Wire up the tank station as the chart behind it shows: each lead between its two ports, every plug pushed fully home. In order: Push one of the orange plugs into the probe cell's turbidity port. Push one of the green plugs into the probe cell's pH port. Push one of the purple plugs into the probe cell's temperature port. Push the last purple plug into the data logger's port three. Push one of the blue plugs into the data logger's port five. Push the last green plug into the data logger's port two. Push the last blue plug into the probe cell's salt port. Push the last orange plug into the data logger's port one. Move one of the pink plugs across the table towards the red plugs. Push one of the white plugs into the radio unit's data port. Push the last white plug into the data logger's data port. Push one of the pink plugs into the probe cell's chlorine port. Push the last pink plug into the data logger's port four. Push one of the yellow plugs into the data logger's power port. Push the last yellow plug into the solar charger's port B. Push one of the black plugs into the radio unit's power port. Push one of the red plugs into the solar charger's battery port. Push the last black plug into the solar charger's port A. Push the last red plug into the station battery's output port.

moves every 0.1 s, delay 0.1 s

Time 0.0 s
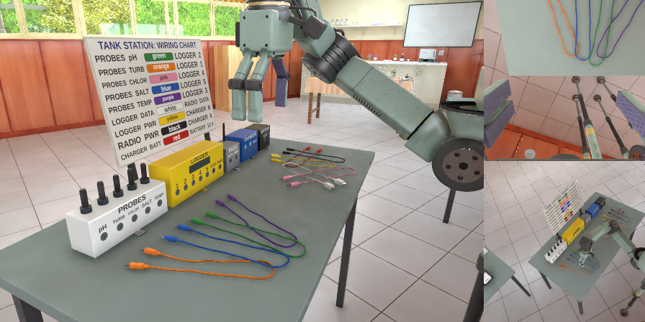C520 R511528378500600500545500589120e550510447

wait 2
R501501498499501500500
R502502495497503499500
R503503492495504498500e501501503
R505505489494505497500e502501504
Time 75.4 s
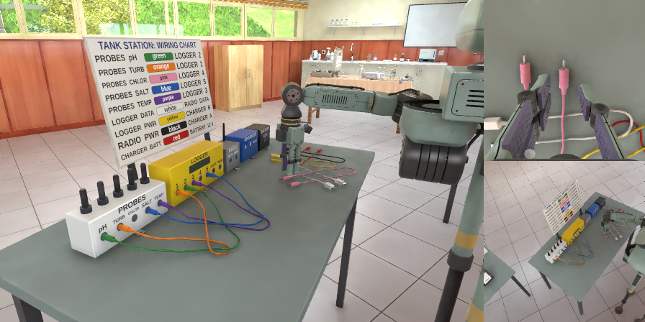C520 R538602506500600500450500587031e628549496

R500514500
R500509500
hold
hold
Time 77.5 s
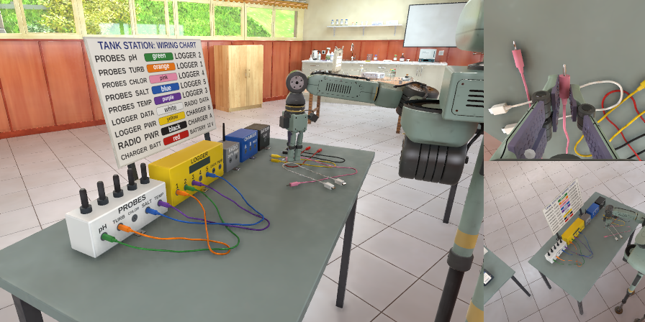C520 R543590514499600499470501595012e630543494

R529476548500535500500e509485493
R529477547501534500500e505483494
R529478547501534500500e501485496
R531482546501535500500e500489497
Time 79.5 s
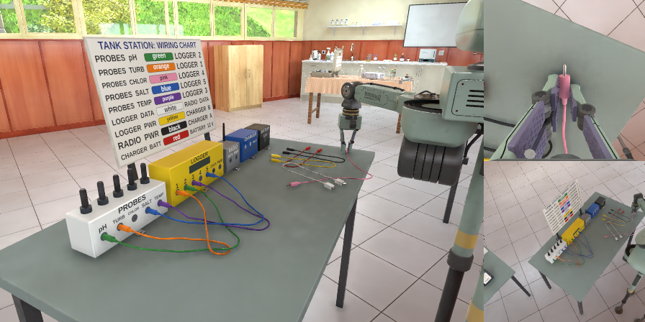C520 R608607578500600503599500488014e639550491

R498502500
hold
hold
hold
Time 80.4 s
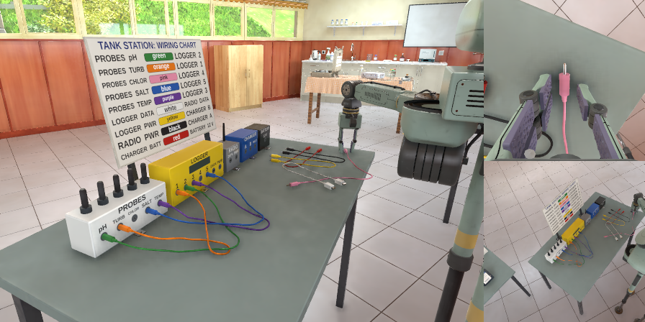C520 R608605578500600503599500488035e639548491

R496471492500489501500
R492480485499481500500
R488490477499470500500e516494489
R486498470499462500500e520497488
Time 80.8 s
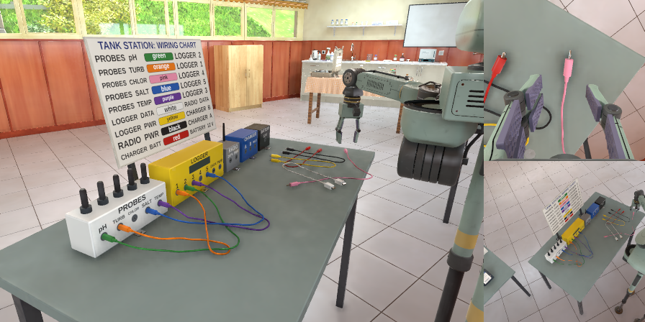C520 R606593574500600503600500504056e641543489

R485500467499458500500e521499486
R484500466499457500500
R483500466499457500500
R483500467499457500500e514503490
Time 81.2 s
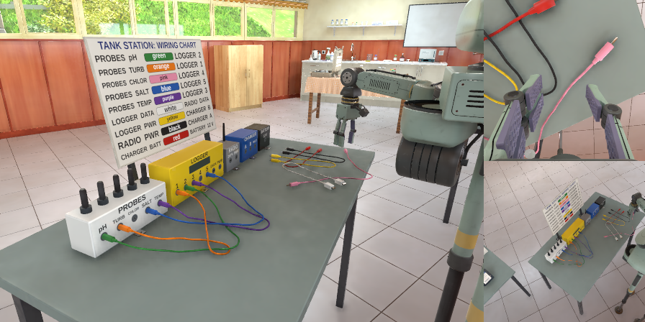C520 R600593560499600502580499560056e649542484

R484501467499457500500e512502491
R484500466499456500500e511504492
R483500466499456500500e509504493
R483500467499457500500e508505494
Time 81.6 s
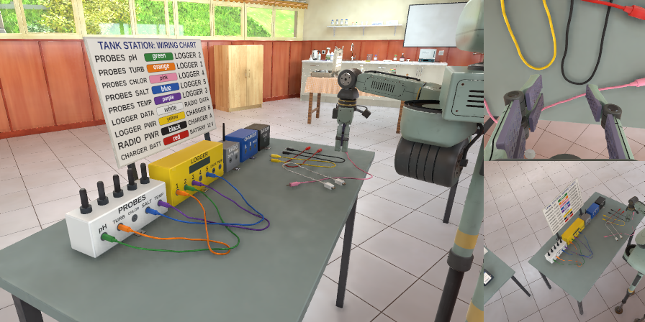C520 R593593545499600501527499596056e655544480

R484500467499458500500e506506496
R484500466499457500500e506506496
R484500466499457500500e504505497
R484501467499457500500e503505498
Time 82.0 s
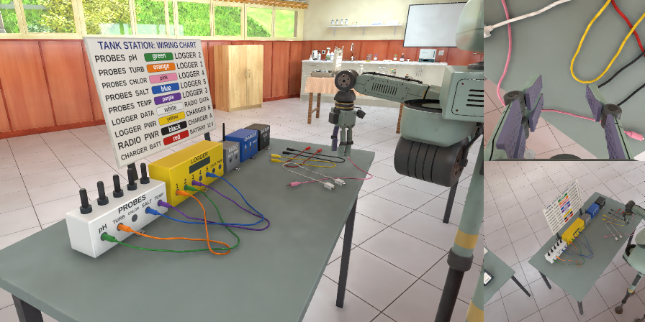C520 R586593531499600500463499593056e658546477

R483500466499456500500e501506500
R484500467500457500500e500502500
R484500467500458500500e500490498
R484500467499457500500e500491499
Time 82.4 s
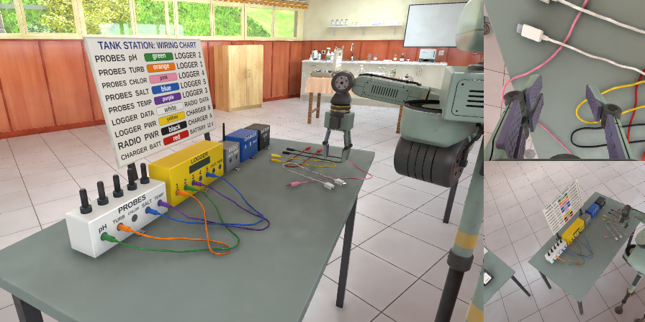C520 R579593516500600500414500552056e659547477

R484500467499457500500e496498503
R483501467500457500500e494506506
R484503469500460500500e494509507
R486506472500465500500e494510507
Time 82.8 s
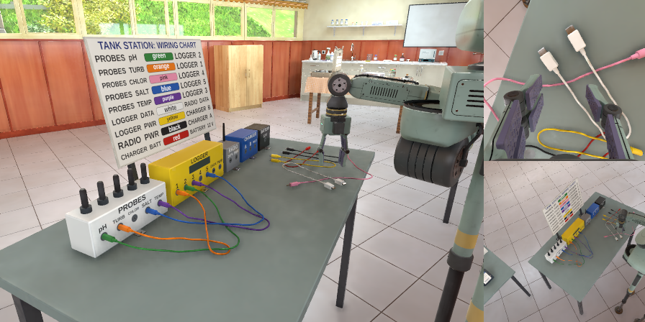C520 R572593502500600500401500490056e658546477

R491507480499475500500e496509505
R494507488499484500500e499507503
R497504495499492500500
hold
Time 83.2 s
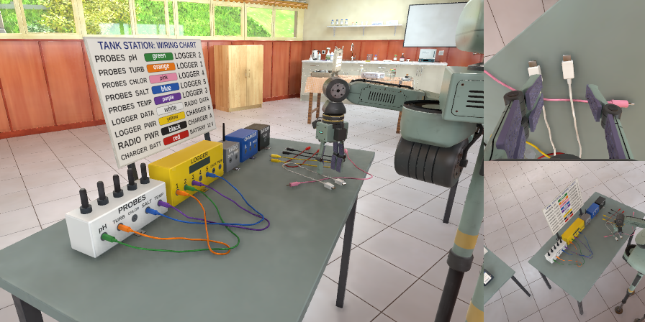C520 R568595492500600500413500452056e656549480

hold
R500503497500497501477
R500507495500494501500
R500512495500495500500
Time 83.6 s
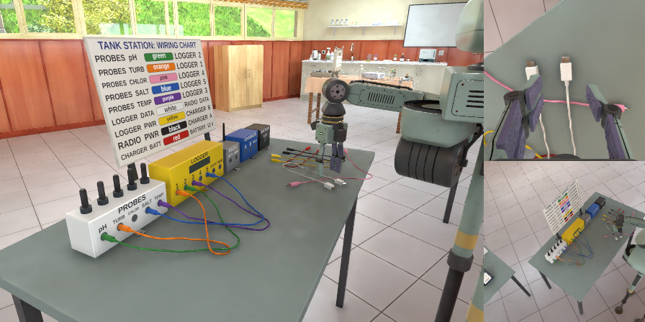C520 R568596492500600500415500448055e656550480

R500516497500497500500
R500519499
R500518500
R500514500
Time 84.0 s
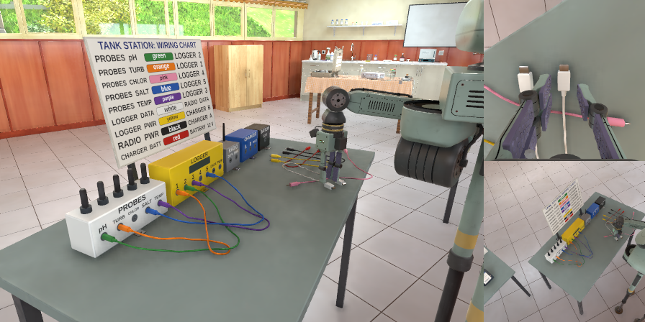C520 R568603490500600500418499443033e657555480

R500508500
hold
hold
R500501500500500500467
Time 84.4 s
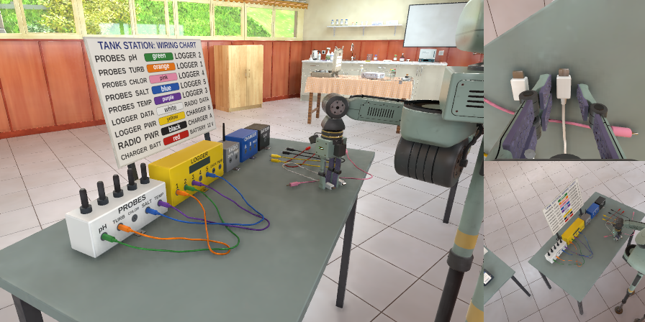C520 R568607490499600500418499443033e657557479

hold
hold
hold
R500500500
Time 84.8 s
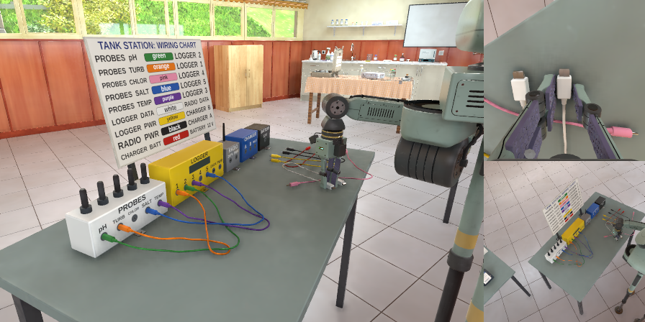C520 R568607490500600500418500443018e657557479

hold
R500499500e502496499
R500494500
R500487500
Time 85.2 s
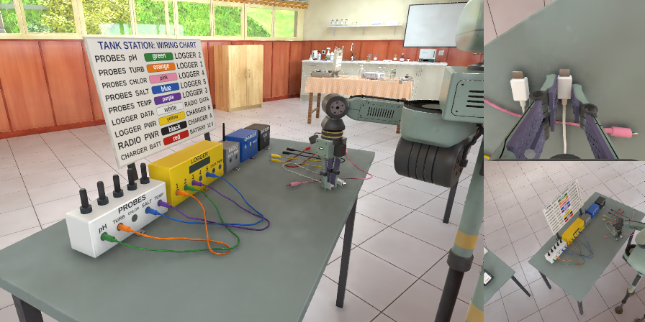C520 R568607490499600500418499443016e657556479

R500476500
R500466500499500499500e498478501
R497462500499503499500e496460499
R493466499499507499500e492460500
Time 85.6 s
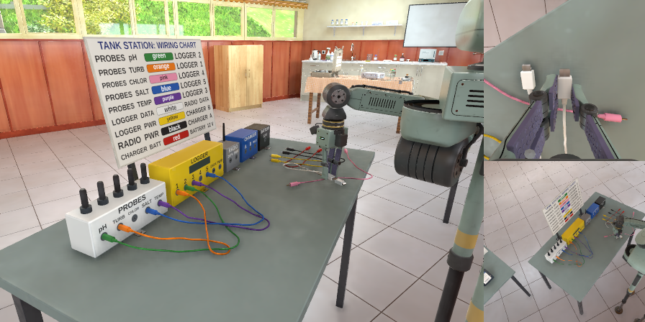C520 R568597490500600499418499443016e656550479

R483475498499516500500e485468505
R472487497499525500500e476476512
R462495496499534500500e467479517
R457498496499540500500e462484519
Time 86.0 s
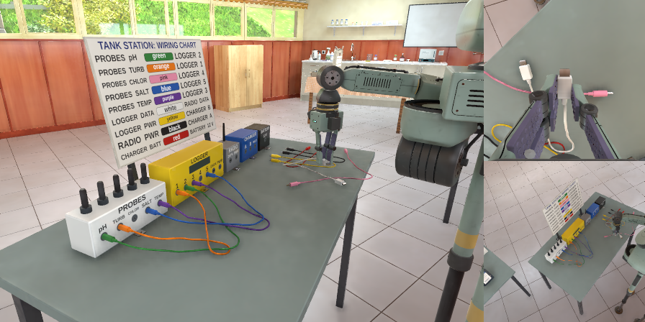C520 R561586489500600498407500464016e650536482

R456500495499542500500e461484517
R454500495500543501500e460481513
R455500497500543501500e461489513
R456500500500543501500e461505517
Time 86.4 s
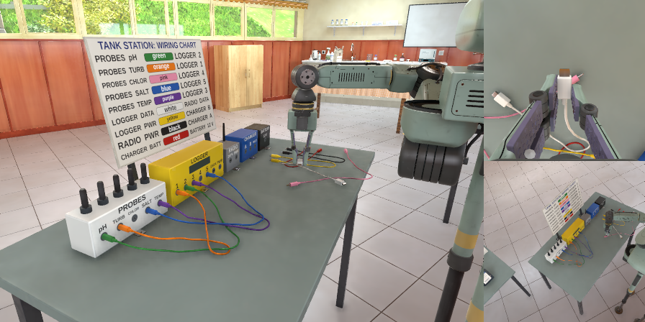C520 R542586487500600497403500524016e632528489

R460500508500543501500e464506514
R465500516500543501500e469497507
R469499526500543501500e474504507
R473500534500542501500e476508507
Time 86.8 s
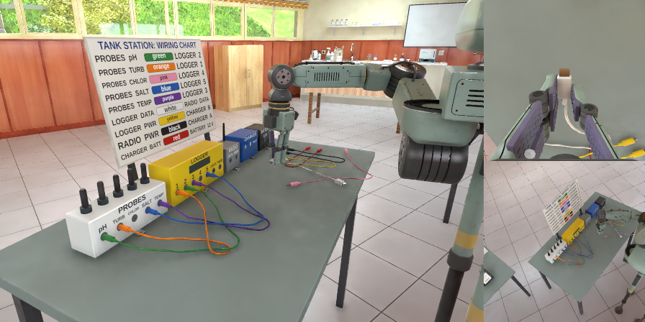C520 R524585490497600497437500578016e616527494

R474501539500543501500e477502504
R475500539500543501500e476495501
R476500537501541501500e476494500
R476503536501539501500e474496500
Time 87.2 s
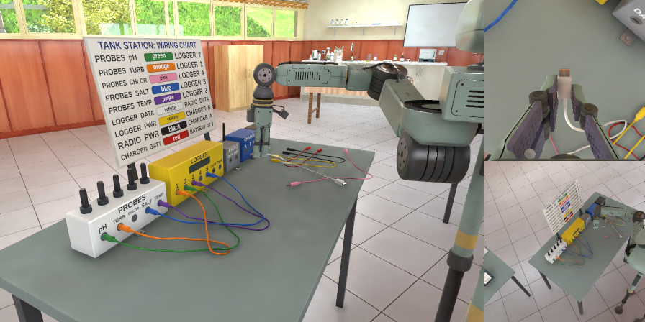C520 R512585505496600498496501600016e605529496

R478510531501531501500
R480517524502523501500
R483524517502513501500
R487526511
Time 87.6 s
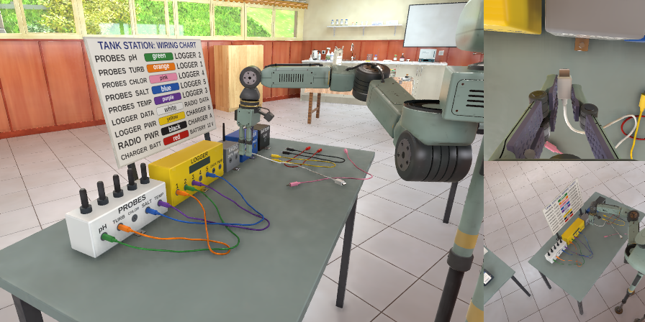C520 R502589518495600501542501591016e593530496

R492521506501501501500
R495513503
R498505501
hold
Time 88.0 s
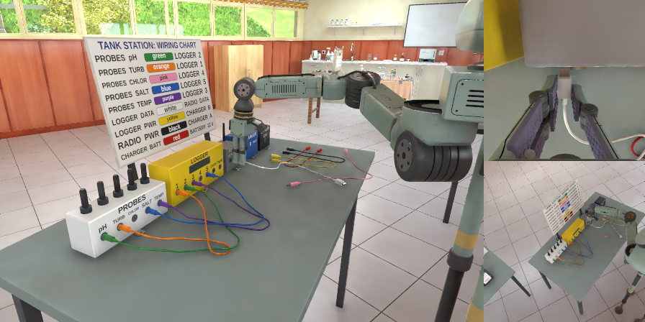C520 R498598521494600503546500589016e589535498

hold
hold
R498500501
R495501502500499500500
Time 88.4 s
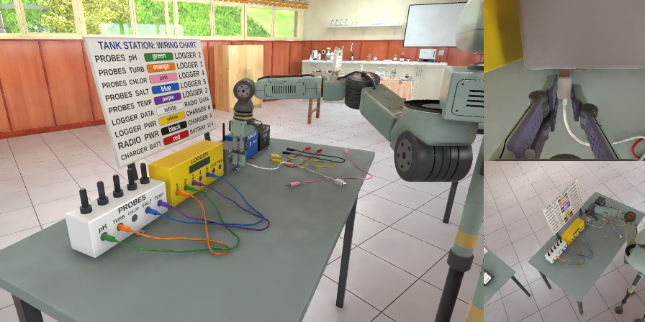C520 R497599521494600503546500589016e589535498

R494501502
R495500502
R495500503e494496498
R494500503e494497498
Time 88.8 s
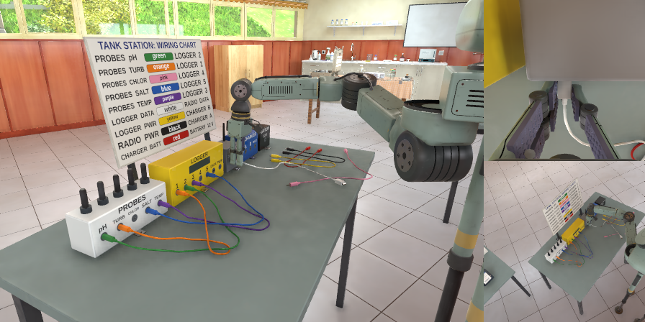C520 R495599522494600503546500589016e587536498

R491499504
R488499506
R490500506
R493500504
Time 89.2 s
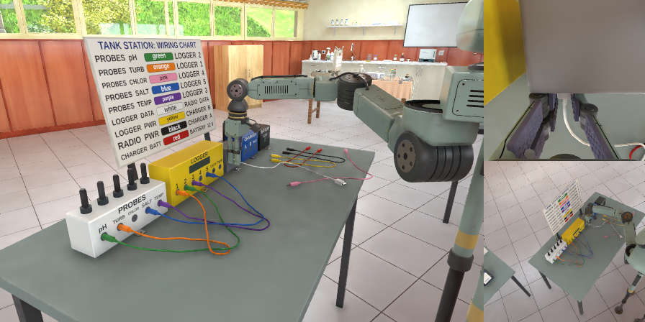C520 R493599523496600501545501589016e583536497

hold
hold
R497500502
R501500500
hold
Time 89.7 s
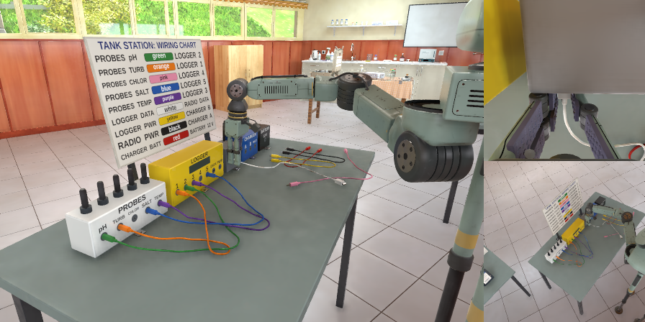C520 R493599523495600502545500589016e583536497

R501500500
hold
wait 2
R501500500500501500512
hold
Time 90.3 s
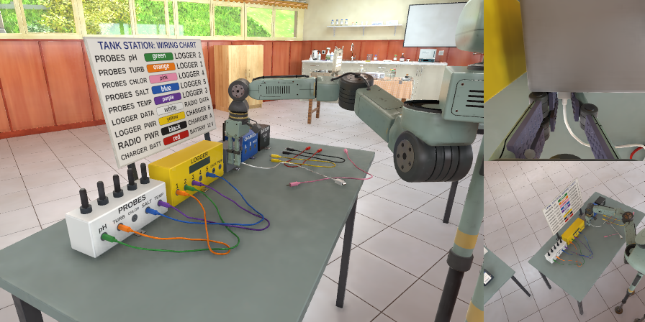C520 R493599523494600503545500589016e584536497

hold
hold
hold
hold
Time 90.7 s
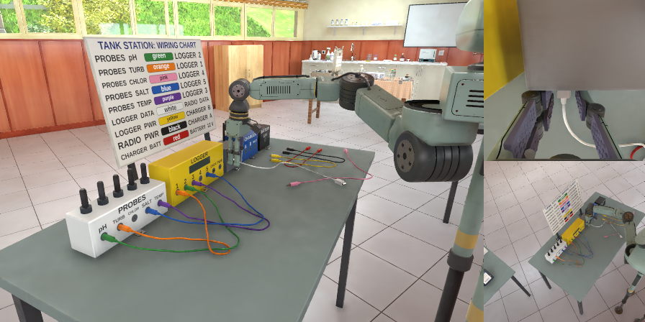C520 R494599523494600503546500589028e585536497

R500499499
R502495498
R505490497500499499500
R512482495500497499500
R519478493500493499528
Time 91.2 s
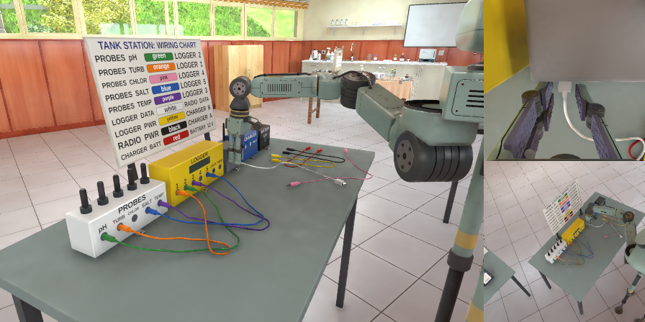C520 R495596522495600503545500589028e586535497

R526482491500484500500e527489499
R532490490499475499500e533493499
R538496489499466499500e537499500
R542499489499460499500e541504499
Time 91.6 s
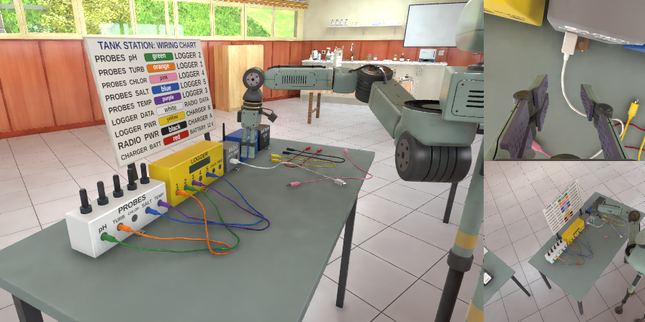C520 R507589518495600501518500598046e597531497

R544501488500458499500e542507498
R542501488500459499500e539507496
R543500488500458499500e540509494
R544500489500458499500e539510492
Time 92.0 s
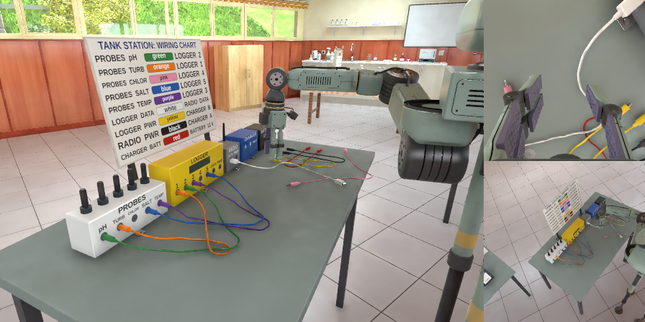C520 R526589513496600499458499591056e615533496

R544501489500458498500e537510491
R543501488500458498500e537510489
R543500488500458499500e537512487
R544501488500458499500e539514484
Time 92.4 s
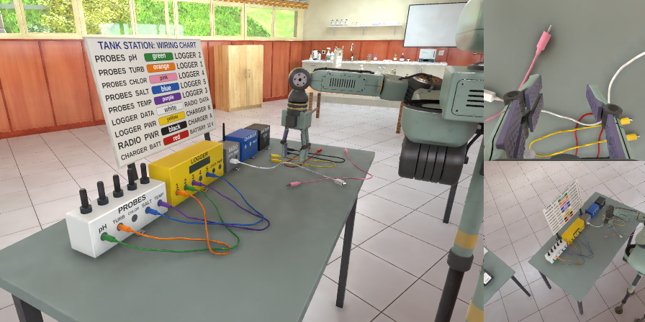C520 R545589508498600498412499548056e632537492

R543501489500459499500e536515483
R544501489500458499500e536514480
R543500489500458499500e535508477
R541502489500460499500e534499473
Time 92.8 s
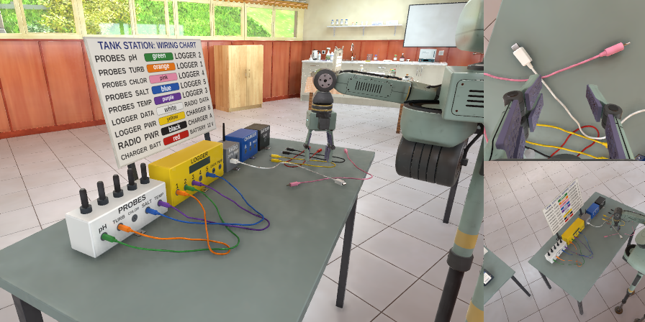C520 R564590503499600499401499488056e649543484

R534508490500467500500e529503475
R527514493500474500500e524513480
R515514496500485500500e512514490
R506511498500493500500e506507495
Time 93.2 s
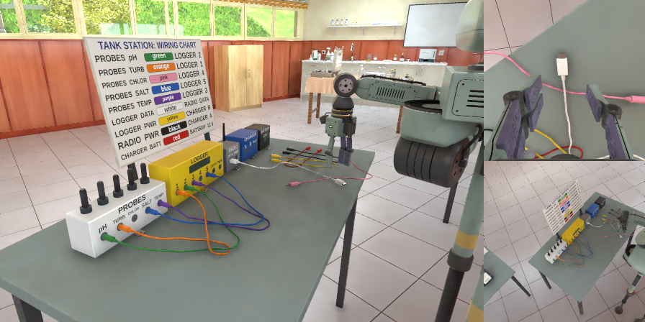C520 R577594500499600499416499446056e662546474

R502506499e502502498
Re500502500
hold
hold
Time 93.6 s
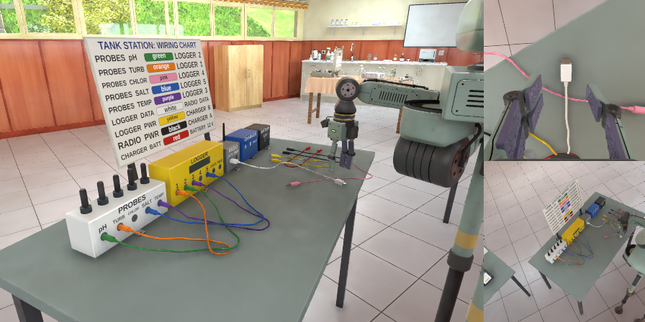C520 R578596500499600499418499443056e664548472

R500503499501500500477
R500507497
R500512498500499499500
R500517499
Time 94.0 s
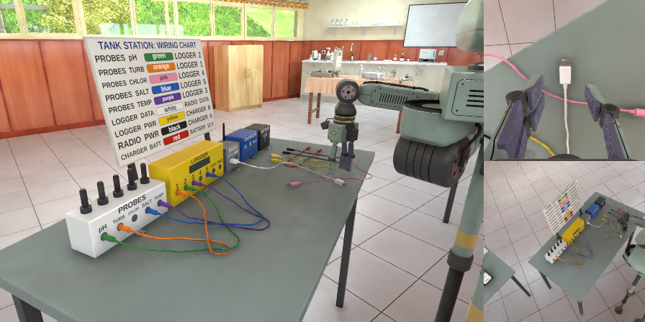C520 R578598499500600500418500443049e664549472

R500520500500500500500
R500518500e503507498
R500513500
R500508500
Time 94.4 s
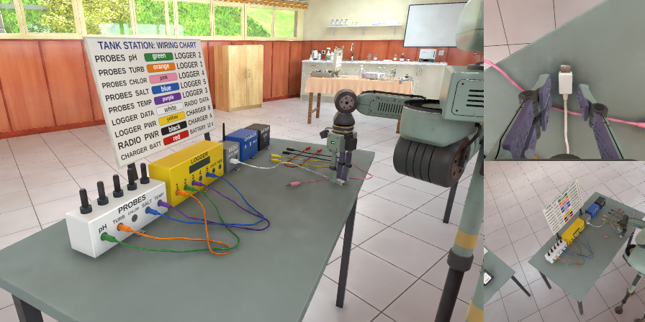C520 R578605499500600500418500442033e664553472

R500504500
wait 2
R500501500500500500490
R500501500500500500490
R500501500500500500490
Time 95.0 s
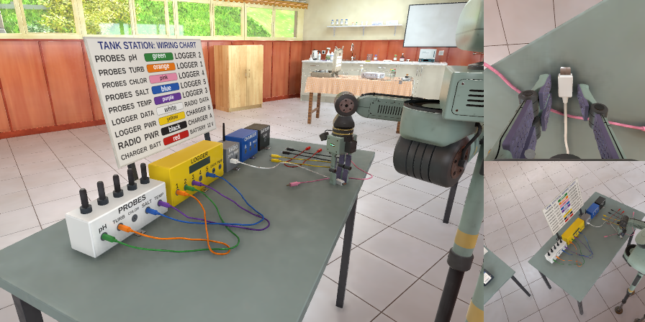C520 R578607499500600500418500442033e664554472

R500501500500500500471
hold
hold
hold
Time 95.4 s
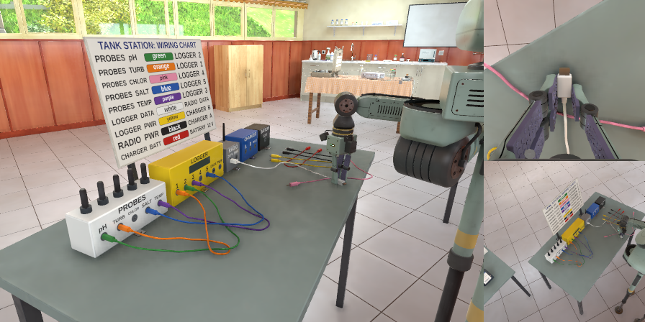C520 R578607499500600500418500442017e664554472

hold
R500497500
R500492500
R500482500
